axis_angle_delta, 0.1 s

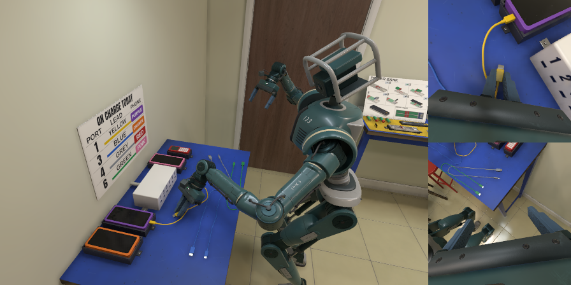R 337 -254 259, 37 44 -82, 77 -64 0, 110. L 566 384 16, 40 45 -80, 76 -65 2, 15. Base. Camera 289 1052 782, 18 -83 -52, -97 -24 4

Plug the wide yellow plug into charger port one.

right position: 0.0 0.0 0.0
left position: 0.0 -0.4 1.2; rotation: 0.00 0.00 -1.00 1.0; gripper: 0.0
base: 0.0 0.0 0.0
